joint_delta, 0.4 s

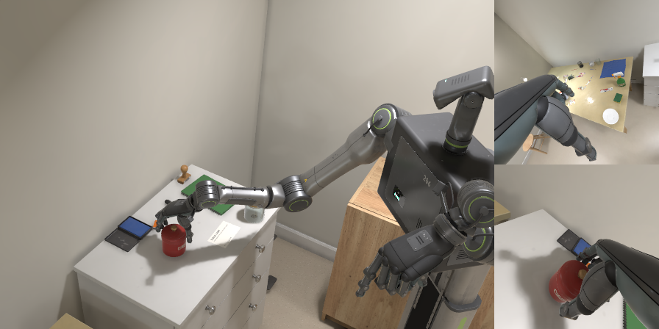R joints 31 17 77 -8 -80 44, 752 -400 82, 0 1 -100, 76 -65 -1, 105, tips 18 -2 148, 25 121 149, 4 119 149, -15 114 145, -33 116 126. L joints 23 135 124 119 -55 37, 442 407 654, 0 0 -100, -100 0 0, 83, tips 18 13 147, 18 -124 147, 7 -52 88, -12 -47 79, -25 -47 71. Torso joints 899. Camera 980 1056 1521, -25 -76 -60, -96 26 7

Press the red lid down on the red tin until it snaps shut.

R507508530509464493497t500499500i500498500m501495500r500500500l500499500 L500500500500500500501t500500500i501500500m500500501r500500500l500500500
